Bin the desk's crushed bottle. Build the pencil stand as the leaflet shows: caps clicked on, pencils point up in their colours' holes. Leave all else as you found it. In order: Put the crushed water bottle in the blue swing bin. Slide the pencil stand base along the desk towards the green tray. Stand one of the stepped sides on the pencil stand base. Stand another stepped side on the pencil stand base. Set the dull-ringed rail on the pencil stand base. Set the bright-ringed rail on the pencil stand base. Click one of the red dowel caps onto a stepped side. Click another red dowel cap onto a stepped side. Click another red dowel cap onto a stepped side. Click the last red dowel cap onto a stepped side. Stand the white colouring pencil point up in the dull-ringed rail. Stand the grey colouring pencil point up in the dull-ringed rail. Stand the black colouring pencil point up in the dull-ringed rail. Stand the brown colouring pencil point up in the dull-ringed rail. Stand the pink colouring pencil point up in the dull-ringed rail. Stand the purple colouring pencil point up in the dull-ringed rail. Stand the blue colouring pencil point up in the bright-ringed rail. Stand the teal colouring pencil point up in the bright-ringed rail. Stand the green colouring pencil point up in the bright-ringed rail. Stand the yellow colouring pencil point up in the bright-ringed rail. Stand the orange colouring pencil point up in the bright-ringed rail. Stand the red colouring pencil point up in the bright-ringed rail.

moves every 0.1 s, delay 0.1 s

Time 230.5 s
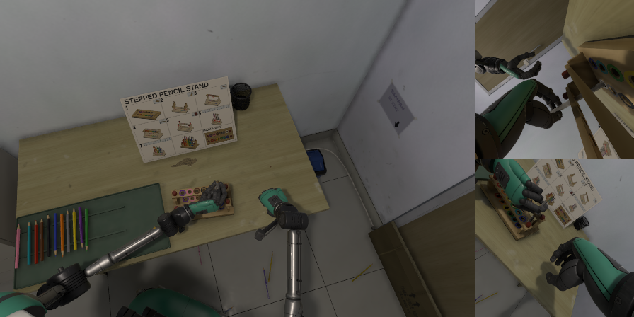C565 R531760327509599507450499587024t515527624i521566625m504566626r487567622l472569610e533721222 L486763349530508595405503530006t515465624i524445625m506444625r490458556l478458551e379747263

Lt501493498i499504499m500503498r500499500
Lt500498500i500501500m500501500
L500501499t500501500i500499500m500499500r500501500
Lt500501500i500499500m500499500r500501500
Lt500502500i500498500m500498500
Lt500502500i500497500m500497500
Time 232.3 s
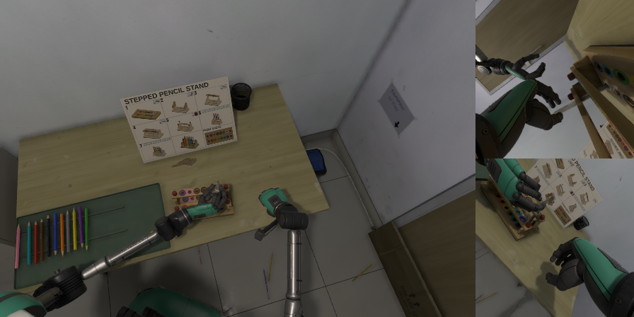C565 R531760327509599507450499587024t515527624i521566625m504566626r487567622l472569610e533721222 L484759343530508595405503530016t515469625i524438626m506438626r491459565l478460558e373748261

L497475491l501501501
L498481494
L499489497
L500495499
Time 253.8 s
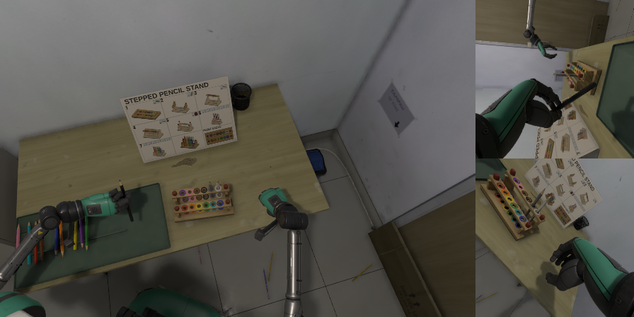C565 R531760326509599507450499587024t515527624i521566625m504566626r487567622l472569610e533721222 L414746334531561573405522522006t516463624i523442625m506443625r490458556l478459551e328735242

L563488514521506500500
L563490515521506500500
L564494515521506500500
L565497515520506501500
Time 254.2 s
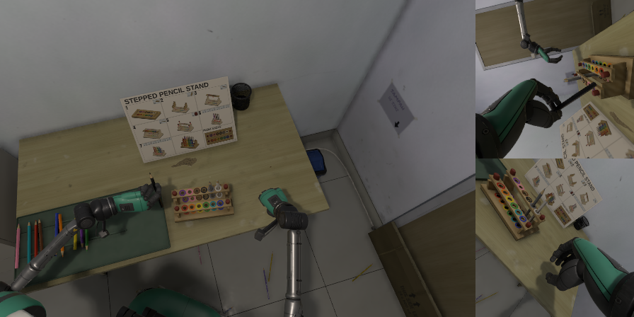C565 R531760327509599507450499587024t515527624i521566625m504566626r487567622l472569610e533721222 L440740340537537585407514535006t516463624i523442625m506443625r490458556l478459551e344743253

L565499515520506501500
L562501515520506501500e537500531
L547509511516505501500e523495527
L529516507510503501500t499493498i500504499m500505498r499499499e510493520
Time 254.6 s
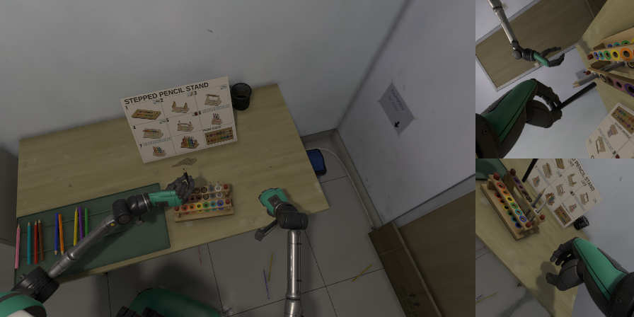C565 R531760327509599507450499587024t515527624i521566625m504566626r487567622l472569610e533721222 L464738345543515589410504543006t516463624i523442625m506443625r490458556l478459551e358745262

L512517504e502494512
L503513502e498496506
L500508500e497498503
Le498499501
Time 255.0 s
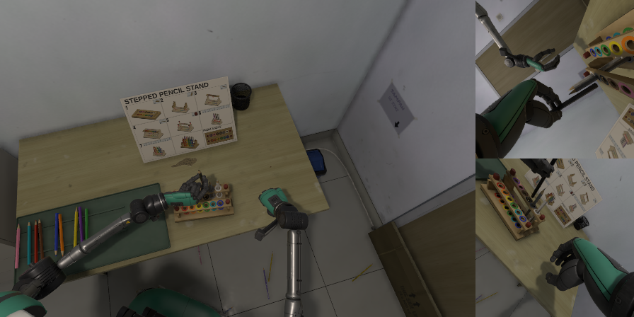C565 R531760327509599507450499587024t515527624i521566625m504566626r487567622l472569610e533721222 L472743347545508589411499545006t515463624i524442625m507443625r490457556l478459551e360743267

L500501500
hold
hold
hold
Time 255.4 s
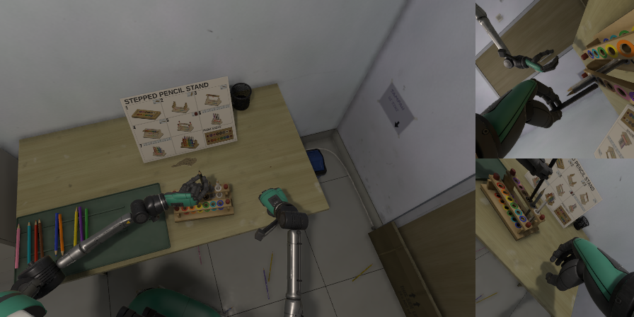C565 R531760327509599507450499587024t515527624i521566625m504566626r487567622l472569610e533721222 L472744347545508589411499546006t515463624i524442625m507443625r489457556l478459551e360743268

L499504499
L498509498499500500500
L498511498
L499509499
L500505500
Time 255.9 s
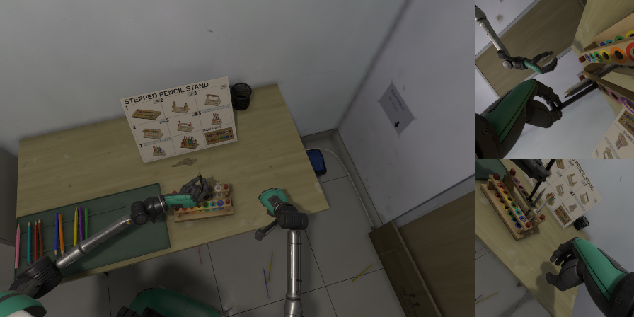C565 R531760327509599507450499587024t515527624i521566625m504566626r487567622l472569610e533721222 L471747347545509589411500546006t515463624i524442625m507443625r489457556l478459551e358742268

L500502500
hold
hold
Lt501492498
hold
